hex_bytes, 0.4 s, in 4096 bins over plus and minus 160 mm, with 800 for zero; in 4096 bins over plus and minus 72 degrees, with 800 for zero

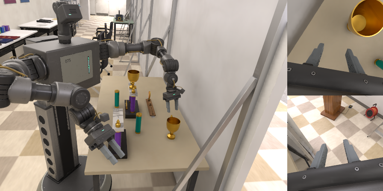R -56 517 527, 69 57 -45, -40 -22 -89, 40. L 237 645 1110, 16 96 -21, -86 3 -52, 55. Base. Camera 786, 3 45 89, 100 -7 0

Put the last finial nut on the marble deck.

800800800800800800A1E4CB58798D7C66B786F80A800800800
